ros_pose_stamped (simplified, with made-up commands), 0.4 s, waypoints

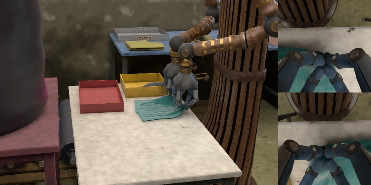R 230 33 52, 0 1 -100, 64 77 1, 11, tips 0 -17 174, 14 -2 172, -1 13 172, -13 0 171. L 213 206 53, 0 0 -100, -77 64 0, 9, tips 0 16 174, 13 1 172, -3 -13 172, -8 0 170. Base. Camera 603 2006 808, -8 -93 -35, -100 9 1
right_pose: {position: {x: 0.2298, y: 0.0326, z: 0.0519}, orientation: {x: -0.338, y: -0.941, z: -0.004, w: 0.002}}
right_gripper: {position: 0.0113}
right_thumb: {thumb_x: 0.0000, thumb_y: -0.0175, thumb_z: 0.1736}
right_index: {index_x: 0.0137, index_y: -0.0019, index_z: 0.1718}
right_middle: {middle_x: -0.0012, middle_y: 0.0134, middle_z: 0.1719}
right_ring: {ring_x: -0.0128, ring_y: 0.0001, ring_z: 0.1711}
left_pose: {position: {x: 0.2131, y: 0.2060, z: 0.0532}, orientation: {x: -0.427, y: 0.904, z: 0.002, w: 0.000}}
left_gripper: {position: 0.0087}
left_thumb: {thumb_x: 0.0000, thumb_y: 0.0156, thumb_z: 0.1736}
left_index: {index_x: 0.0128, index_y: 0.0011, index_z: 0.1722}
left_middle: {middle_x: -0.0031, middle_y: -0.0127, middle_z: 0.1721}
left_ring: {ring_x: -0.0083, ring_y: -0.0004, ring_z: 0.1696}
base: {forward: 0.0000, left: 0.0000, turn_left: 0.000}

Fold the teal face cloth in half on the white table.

right_pose: {position: {x: 0.2332, y: 0.0328, z: 0.0864}, orientation: {x: -0.334, y: -0.942, z: 0.000, w: 0.000}}
right_gripper: {position: 0.0000}
right_thumb: {thumb_x: 0.0000, thumb_y: 0.0025, thumb_z: 0.1607}
right_index: {index_x: -0.0143, index_y: 0.0000, index_z: 0.1518}
right_middle: {middle_x: -0.0002, middle_y: -0.0146, middle_z: 0.1519}
right_ring: {ring_x: 0.0142, ring_y: 0.0001, ring_z: 0.1521}
left_pose: {position: {x: 0.2168, y: 0.2064, z: 0.0876}, orientation: {x: -0.431, y: 0.902, z: 0.000, w: -0.002}}
left_gripper: {position: 0.0000}
left_thumb: {thumb_x: 0.0000, thumb_y: -0.0044, thumb_z: 0.1606}
left_index: {index_x: -0.0162, index_y: 0.0001, index_z: 0.1512}
left_middle: {middle_x: -0.0001, middle_y: 0.0163, middle_z: 0.1511}
left_ring: {ring_x: 0.0157, ring_y: -0.0001, ring_z: 0.1520}
base: {forward: 0.0000, left: -0.0005, turn_left: 0.000}
